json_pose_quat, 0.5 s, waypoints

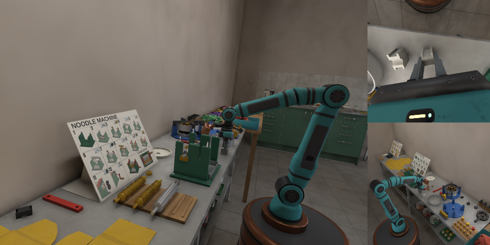R 469 32 36, 0 0 -100, -28 96 0, 25. Base. Camera 363 1311 455, 28 -94 -21, -95 -30 8
{"arm": {"position": [0.469, 0.032, 0.036], "rotation": [0.001, 0.142, -0.990, 0.000], "gripper": 0.025}, "base": [0.000, 0.000, 0.000]}

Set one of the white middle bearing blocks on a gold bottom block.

{"arm": {"position": [0.488, 0.065, 0.100], "rotation": [0.002, 0.115, -0.993, 0.000], "gripper": 0.001}}
